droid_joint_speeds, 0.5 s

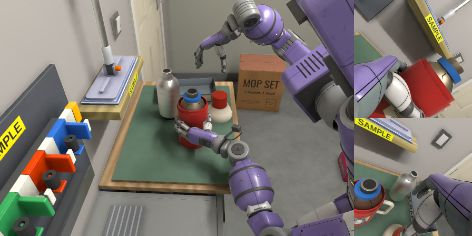R joints -12 79 80 130 -106 106 -127, 355 -434 1099, 0 0 -100, 84 -54 0, 81, tips 15 -1 124, 21 94 125, 4 95 126, -13 95 122. L joints 66 -7 -80 89 -42 -39 164, 428 -338 952, 11 -99 0, -99 -11 0, 96, tips 15 12 123, 21 -107 123, 4 -107 126, -12 -106 122. Torso joints 391. Base. Camera 494 434 1575, -1 -78 -63, -100 5 -5

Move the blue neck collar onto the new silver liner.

[-0.14, 0.71, -0.26, -0.06, 0.00, -0.14, 0.86, 0.15, 0.000, 0.000, 0.000, 0.000, 0.000, 0.000, 0.000, 0.000, 0.000, 0.000, 0.000, 0.000, 0.00, 0.00, 0.00, 0.00, 0.00, 0.00, 0.00, 0.08, 0.000, 0.000, 0.000, 0.000, 0.000, 0.000, 0.000, 0.000, 0.000, 0.000, 0.000, 0.000, 0.000, 0.000, 0.000, 0.000]
